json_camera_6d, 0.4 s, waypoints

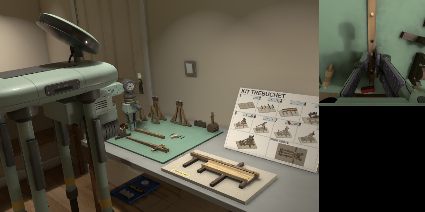R -153 120 1812, 8 96 28, -68 26 -68, 13. Base. Camera 1454, -8 -96 -28
{"arm": {"position": [-0.153, 0.120, 1.812], "rotation": [0.724, 0.136, -0.676, -0.685, 0.255, -0.682], "gripper": 0.013}, "base": [0.000, 0.000, 0.000]}

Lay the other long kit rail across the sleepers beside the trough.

{"arm": {"position": [-0.157, 0.077, 1.799], "rotation": [0.725, 0.136, -0.675, -0.684, 0.257, -0.683], "gripper": 0.000}, "base": [0.000, 0.000, 0.000]}
